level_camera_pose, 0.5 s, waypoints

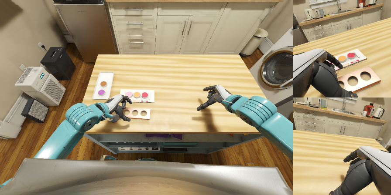R 259 473 293, -44 87 22, 45 0 89, 72, tips 16 -12 123, 15 106 124, 6 44 74. L -81 498 245, 50 87 -1, -2 0 -100, 49, tips 15 -3 124, 15 -90 125, 6 -43 74. Camera 555, 0 85 53, 100 0 0
R565618323456587522545500589072t500500500i500500500m500500500 L480625311550587499498500400049t500500500i500500500m500500500

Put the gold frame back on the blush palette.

R535616327452587512525500597072 L480625311550587499498500400048
